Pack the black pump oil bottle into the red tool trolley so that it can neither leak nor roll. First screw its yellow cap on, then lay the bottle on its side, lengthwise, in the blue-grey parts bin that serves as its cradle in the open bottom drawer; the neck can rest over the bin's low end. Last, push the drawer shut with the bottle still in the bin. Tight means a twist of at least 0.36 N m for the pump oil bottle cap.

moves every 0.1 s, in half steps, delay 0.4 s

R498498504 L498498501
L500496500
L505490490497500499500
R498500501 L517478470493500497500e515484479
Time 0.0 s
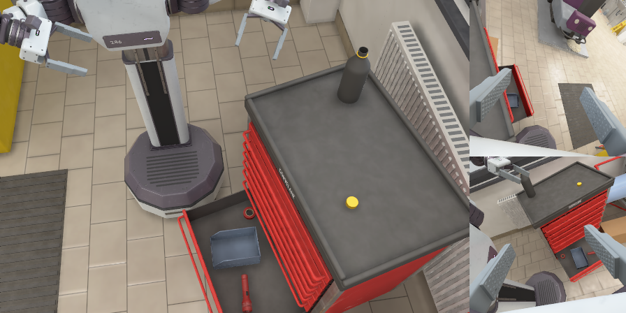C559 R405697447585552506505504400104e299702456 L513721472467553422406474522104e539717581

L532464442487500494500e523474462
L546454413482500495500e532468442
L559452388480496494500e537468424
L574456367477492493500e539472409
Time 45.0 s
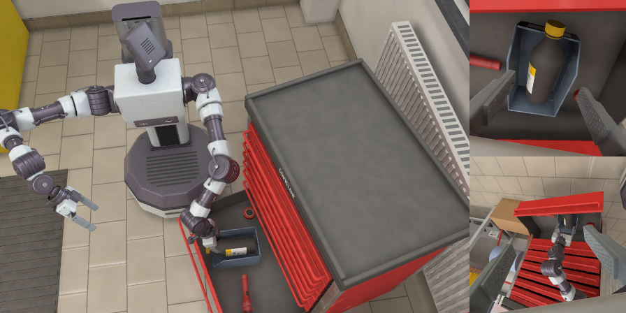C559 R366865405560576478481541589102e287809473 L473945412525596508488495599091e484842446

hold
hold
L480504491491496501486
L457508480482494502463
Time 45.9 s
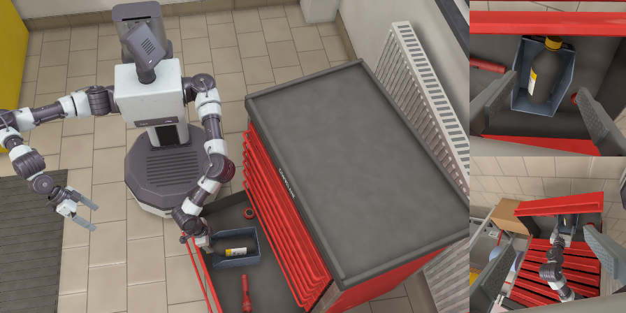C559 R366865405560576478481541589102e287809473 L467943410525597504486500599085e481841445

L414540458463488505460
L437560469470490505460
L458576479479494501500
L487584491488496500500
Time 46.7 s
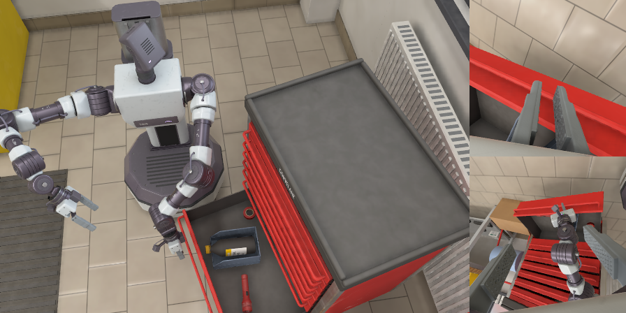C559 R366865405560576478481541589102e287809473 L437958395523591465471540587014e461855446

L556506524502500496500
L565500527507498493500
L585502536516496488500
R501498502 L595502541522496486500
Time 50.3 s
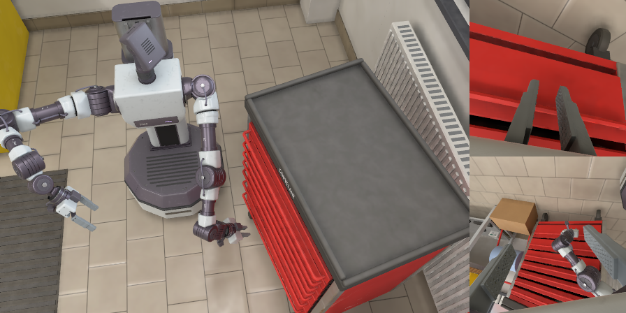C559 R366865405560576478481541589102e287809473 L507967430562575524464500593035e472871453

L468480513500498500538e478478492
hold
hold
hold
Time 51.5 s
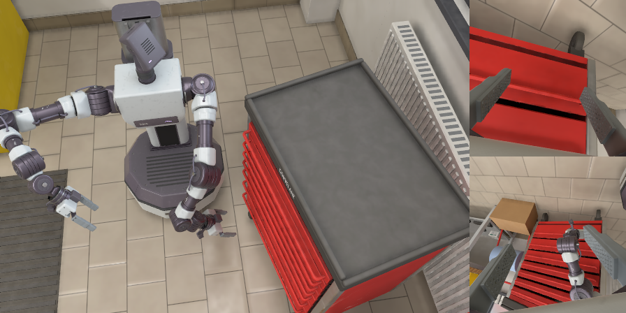C559 R366865405560576478481541589102e287809473 L490957435562574524464501593104e467858447

hold
hold
hold
hold
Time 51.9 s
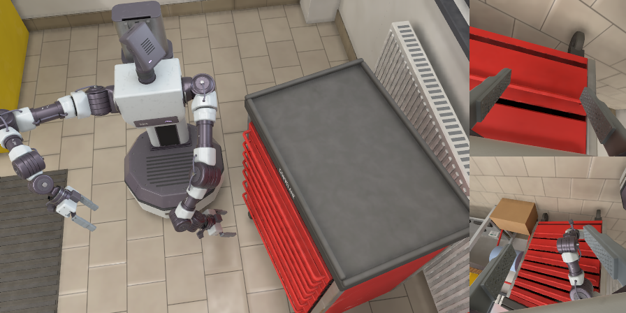C559 R366865405560576478481541589102e287809473 L490957435562574524464500593104e467858447

done
